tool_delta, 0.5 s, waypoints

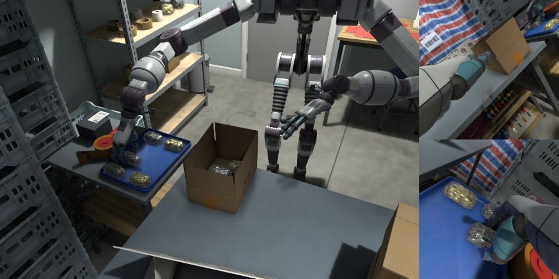R -394 880 1030, 0 100 0, -48 0 -88, 45, tips 21 25 153, 30 91 154, 5 91 154. L 330 813 1031, -23 94 -26, 72 35 60, 35, tips 72 -128 92, 38 -177 120, 6 -189 126. Base. Camera 913, -3 62 79, 100 5 0

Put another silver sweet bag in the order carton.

R500500477500500500481t501514498i500489498m500493499 L500500500500500500499t500500500i500500500m500500500 B500500500
